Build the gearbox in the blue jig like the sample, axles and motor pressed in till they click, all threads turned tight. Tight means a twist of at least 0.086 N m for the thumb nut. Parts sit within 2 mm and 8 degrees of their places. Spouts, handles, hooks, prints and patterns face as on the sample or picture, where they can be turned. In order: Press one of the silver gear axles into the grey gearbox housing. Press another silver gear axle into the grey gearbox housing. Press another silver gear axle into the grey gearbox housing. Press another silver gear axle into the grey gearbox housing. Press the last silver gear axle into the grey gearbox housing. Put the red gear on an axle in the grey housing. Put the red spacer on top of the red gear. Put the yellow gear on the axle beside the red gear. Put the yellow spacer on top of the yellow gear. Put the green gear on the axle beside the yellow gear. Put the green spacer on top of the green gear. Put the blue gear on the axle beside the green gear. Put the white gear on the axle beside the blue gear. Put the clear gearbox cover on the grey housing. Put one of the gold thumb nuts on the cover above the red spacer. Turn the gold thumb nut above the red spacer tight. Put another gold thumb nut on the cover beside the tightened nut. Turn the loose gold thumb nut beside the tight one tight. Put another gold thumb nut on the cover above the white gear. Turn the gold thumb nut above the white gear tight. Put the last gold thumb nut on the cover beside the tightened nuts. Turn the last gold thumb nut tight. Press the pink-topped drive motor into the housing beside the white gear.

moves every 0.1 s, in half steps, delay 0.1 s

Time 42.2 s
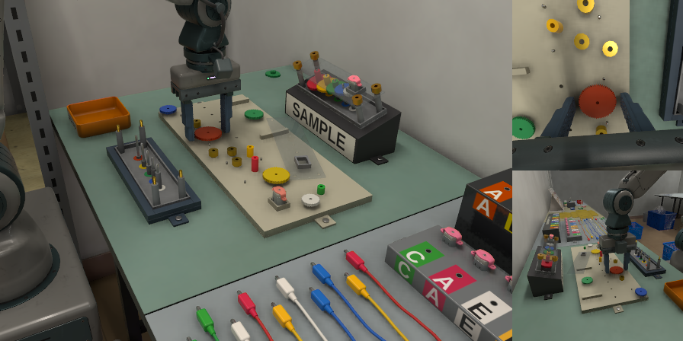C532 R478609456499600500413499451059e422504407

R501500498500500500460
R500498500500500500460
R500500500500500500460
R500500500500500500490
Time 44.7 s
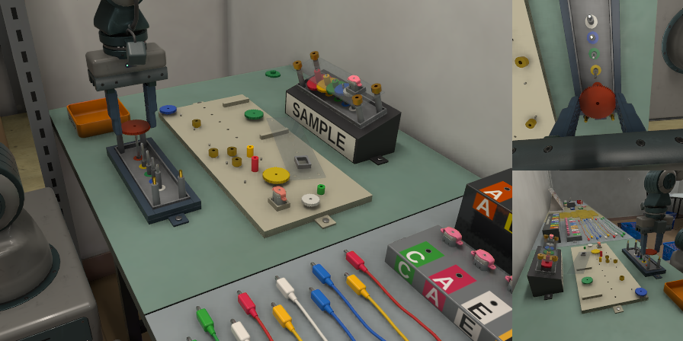C532 R450597436499600500413499451046e387504387

hold
R500506500
R500510500
R500512500
R502510501
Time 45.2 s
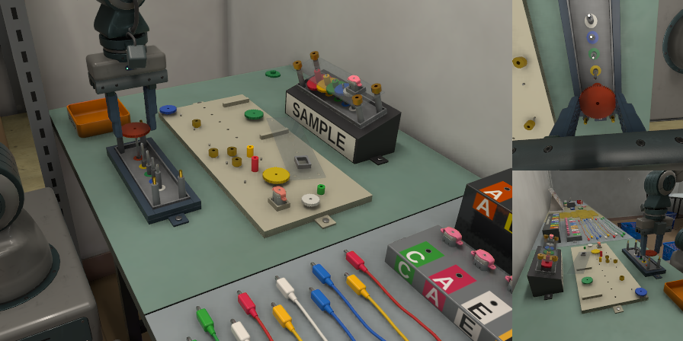C532 R450598437499600500413499451046e388504387

R502508501
hold
R498500499
hold
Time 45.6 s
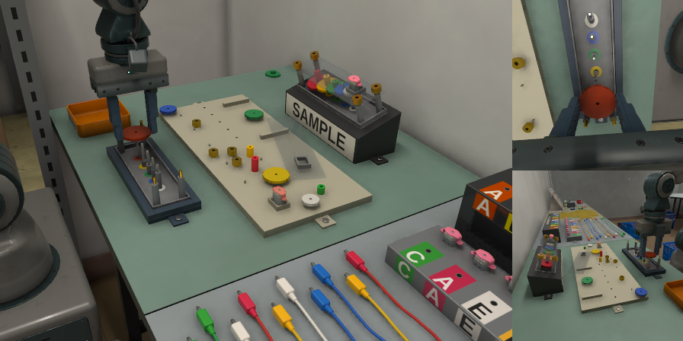C532 R451599437499600500413499451046e389503388

hold
hold
R500512500
R500524500
R500532500
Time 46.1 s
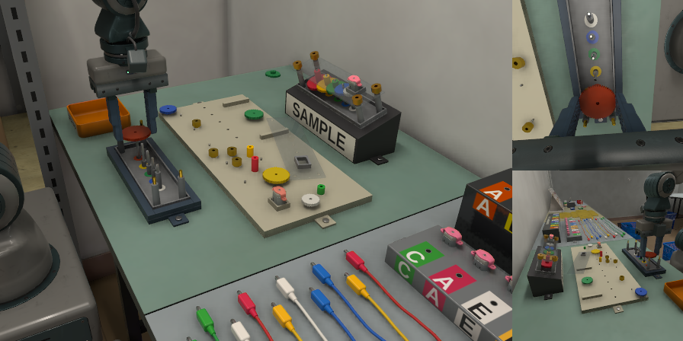C532 R450600437499600500413499451046e389503388

R502532501
R500528500
R500520500
hold
